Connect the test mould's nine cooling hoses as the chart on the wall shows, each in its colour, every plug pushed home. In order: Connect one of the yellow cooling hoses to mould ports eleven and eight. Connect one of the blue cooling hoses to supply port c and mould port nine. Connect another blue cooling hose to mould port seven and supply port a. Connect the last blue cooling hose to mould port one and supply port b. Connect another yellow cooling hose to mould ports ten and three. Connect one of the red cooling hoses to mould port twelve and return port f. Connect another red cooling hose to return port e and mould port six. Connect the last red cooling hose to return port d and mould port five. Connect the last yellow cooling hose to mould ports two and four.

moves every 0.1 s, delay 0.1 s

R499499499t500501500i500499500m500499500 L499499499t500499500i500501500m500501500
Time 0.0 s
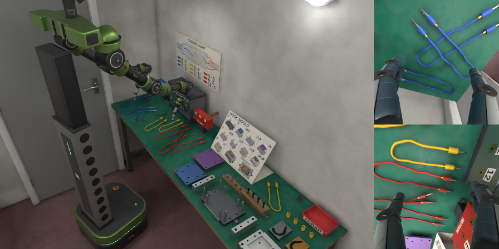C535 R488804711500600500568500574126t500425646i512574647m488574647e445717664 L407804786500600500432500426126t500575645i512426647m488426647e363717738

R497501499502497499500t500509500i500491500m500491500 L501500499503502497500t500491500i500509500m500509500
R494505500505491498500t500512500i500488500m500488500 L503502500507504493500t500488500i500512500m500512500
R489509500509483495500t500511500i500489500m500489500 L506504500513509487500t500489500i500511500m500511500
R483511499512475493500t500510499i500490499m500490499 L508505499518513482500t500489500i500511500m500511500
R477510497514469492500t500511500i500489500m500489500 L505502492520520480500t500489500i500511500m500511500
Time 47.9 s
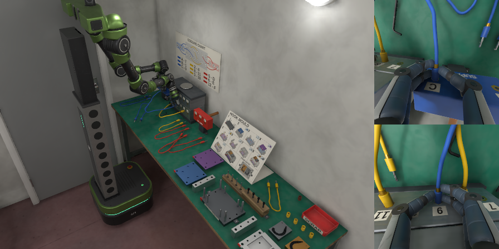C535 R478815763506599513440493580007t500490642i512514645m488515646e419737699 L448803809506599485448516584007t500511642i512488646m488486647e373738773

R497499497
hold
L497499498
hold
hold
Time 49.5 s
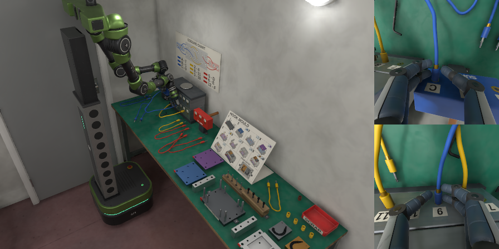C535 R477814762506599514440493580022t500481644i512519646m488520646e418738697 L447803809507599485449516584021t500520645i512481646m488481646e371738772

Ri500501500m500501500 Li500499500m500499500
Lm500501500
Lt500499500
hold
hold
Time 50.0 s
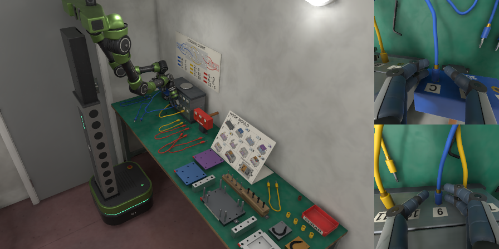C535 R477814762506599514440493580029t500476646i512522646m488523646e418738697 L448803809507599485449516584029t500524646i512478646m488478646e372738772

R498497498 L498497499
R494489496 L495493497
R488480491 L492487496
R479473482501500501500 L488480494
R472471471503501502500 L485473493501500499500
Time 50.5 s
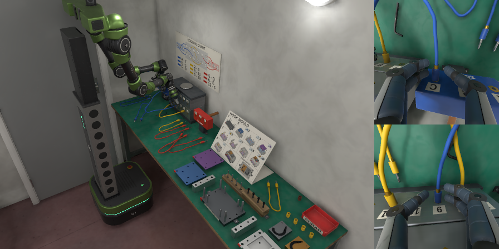C535 R476811761506599514440493580029t500476646i512522646m488523646e417739696 L446801808507599485448516584028t500523646i512478646m488478646e371739772

R465475459504501504500 L483467494503499497500
R462481450505502506500 L481463497505498494500
R459485445506502507500 L480459501506497491500
R459487443506503507500 L479458505508497488500
R458488443506503507500 L479458506508496487500
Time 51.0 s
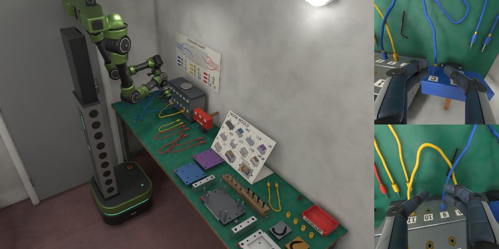C535 R462803745501598520442484580029t500476646i512522646m488523646e406744678 L440788807514599490448515584028t500523646i512478646m488478646e362741769

R459488443506503507500 L480460507508496487500
R460489446506502507500 L482464506508497489500
R464490451505502506500 L485469505507497491500
R471492461504502505500 L488476503505498493500
R479494471 L491483503504498495500
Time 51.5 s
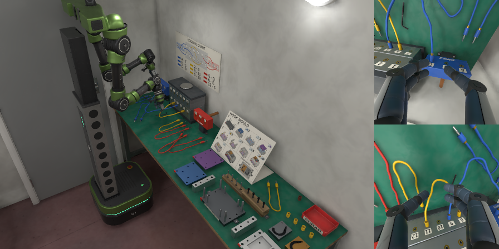C535 R448799725493596527447473580029t500476646i512522646m488523646e391743657 L434774810529596501447515583028t500523646i512478646m488478646e351744765

R487496483 L494490502502499497500
R493498492501500501500 L497495501
hold
hold
hold
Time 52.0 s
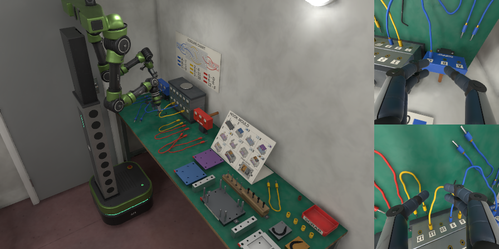C535 R444798720491595529448471580029t500476646i512522646m488523646e385742650 L432771811532595504446515583028t500523646i512478646m488478646e348744764

R499499499
hold
R499499499
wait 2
B502501500
B511505500
B524511500
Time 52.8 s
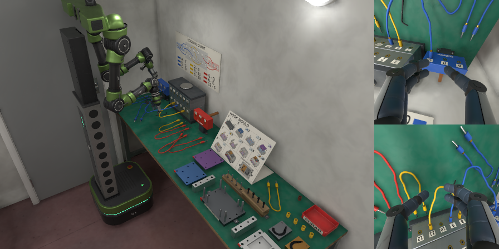C535 R444798720491595530448470580029t500476646i512522646m488523646e385742650 L432771811532595504446515583028t500523646i512478646m488478646e348744764

B538518500
B546522499
B548523499
B543521500
B532516500
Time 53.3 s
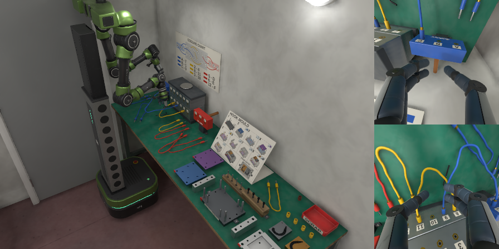C535 R456798740491595529448471580029t500476646i512522646m488523646e396742667 L445771831532595503446515583028t500523646i512478646m488478646e359744782

B516508500
hold
hold
R498499496
hold
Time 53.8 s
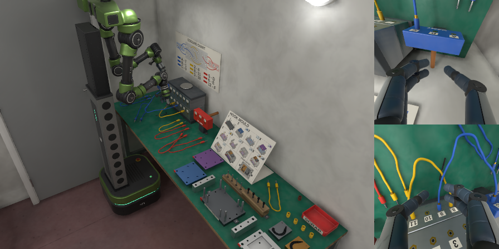C535 R458797744492595530448470580029t500476646i512522646m488523646e400741674 L447770835532595504446515583028t500523646i512478646m488478646e363744789

hold
hold
hold
hold
R497499497500500500500
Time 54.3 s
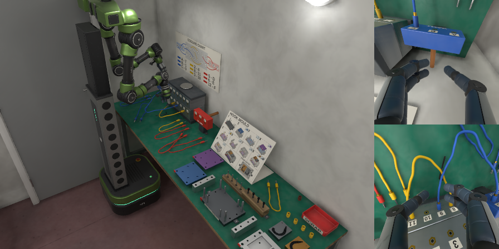C535 R459798746491595529448471580029t500476646i512522646m488523646e401742675 L449771837532595503446515583028t500523646i512478646m488478646e364744790

hold
hold
hold
hold
hold
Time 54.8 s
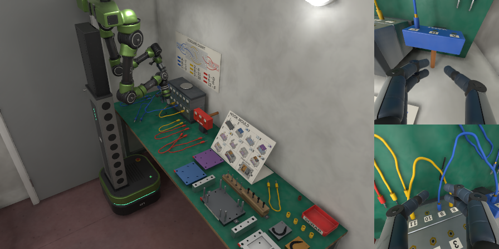C535 R459798745491595529448471580029t500476646i512522646m488523646e401742675 L448771836532595504446515583028t500523646i512478646m488478646e364744789

R499503499e500503500 L499502499e500503500
R498509499e500510500 L498509499e500510500
R499516499e500517500 L499516499e500517500
R499519500e500520500 L499519499e500520500
R500514500e500516500 L500514500e501516500
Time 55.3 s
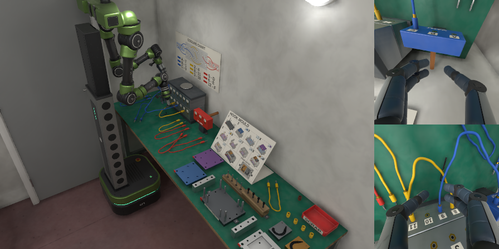C535 R459801745491595529448471580029t500476646i512522646m488523646e401744675 L448774836532595504446515583028t500523646i512478646m488478646e364746789

hold
hold
hold
L498500499
hold
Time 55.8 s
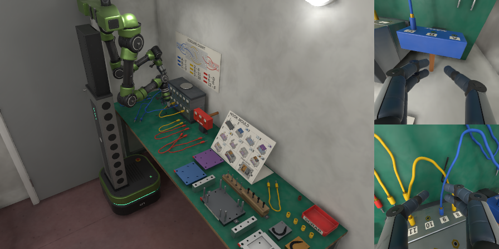C535 R459804745491595529448471580029t500476646i512522646m488523646e401748675 L448777836532595504446515583028t500523646i512478646m488478646e364750790

hold
L491505497
L481511495501500501500
L466519491502500501500
R497499501 L455525488503500501500
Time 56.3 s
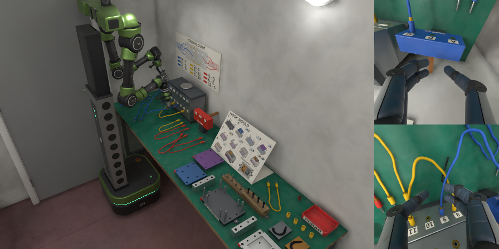C535 R459804745491595529448471580029t500476646i512522646m488523646e401748675 L445779835531595504446514583028t500523646i512478646m488478646e362750789

R493493508 L447529485503500501500
R487487518 L443532484503500501500
R479486534499501499500 L441533484503500502500
R471489548 L440534484503500502500
R465494559499500499500 L440535484503500502500
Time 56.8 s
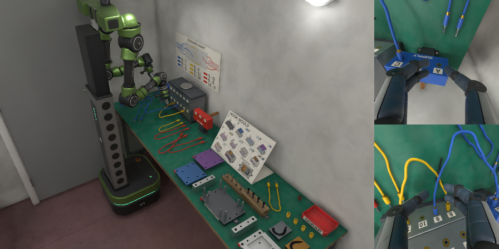C535 R455801751492595529448471581029t500476646i512522646m488523646e404748676 L426790830530595508446510584028t500523646i512478646m488478646e342749781

R461497564501500499500 L440535484503501502500
R459498566503499499500 L440535484503501502500
R458499567505498499500 L440534484503500502500
R458499567506498499500 L440534484504500502500
R458500567506498499500 L441534483
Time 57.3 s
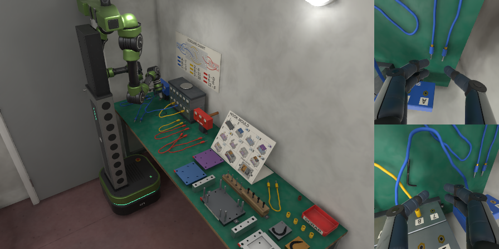C535 R441800775494595531447471580029t500476646i512522646m488523646e414750687 L403803824527596511446505584028t500523646i512478646m488478646e320742772

R459499567505499500500 L443533484503500502500
R459499568 L447530485503500502500
R459499568 L457524488
R459501567500500500500 L467518491
R461510565495502500500 L480511494
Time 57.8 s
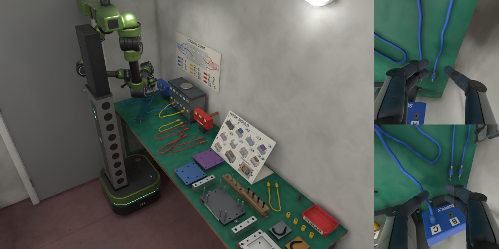C535 R426800801494594535446468578029t500476646i512522646m488523646e416749707 L383815819525596515446501584028t500523646i512478646m488478646e305733766

R464522559490504499500
R472537546487505499500
R481548531487505499500
R489548517491504499500
R494540507
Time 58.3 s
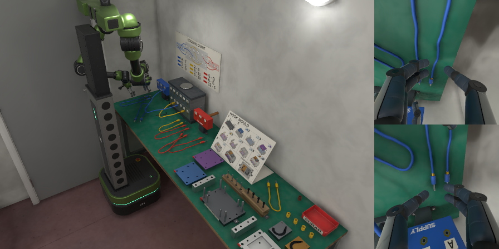C535 R414811821497597523450479584029t500476646i512522646m488523646e413741735 L380817818525596515446501584028t500523646i512478646m488478646e302730764

R497526501498501499500 L501499498501500500500
hold
hold
hold
hold
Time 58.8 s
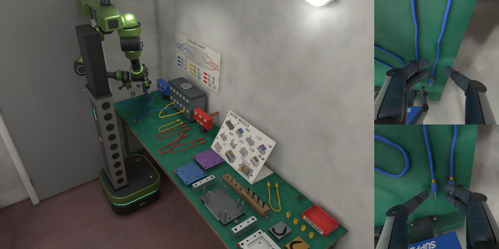C535 R413820822498598520451482585029t500476646i512522646m488523646e412736744 L380817818525596516446500584028t500523646i512478646m488478646e302730765

hold
hold
hold
R501500499
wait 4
R500509498500501501500
R500518498
R500526498
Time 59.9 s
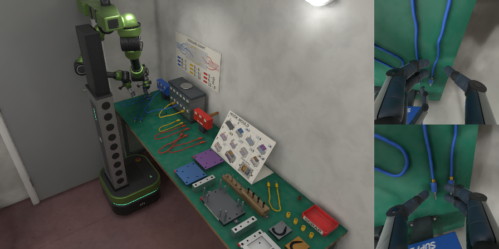C535 R413820822498598520451482585029t500476646i512522646m488523646e412736744 L380817818525596516446500584028t500523646i512478646m488478646e302730765

R500527499500501500500t500503500i500497500m500497500
R500523500t500505498i500497499m500497499
R500518499t500503500i500497500m500498500
Rt500506498i500496499m500496499
Rt500512496i500491498m500491498
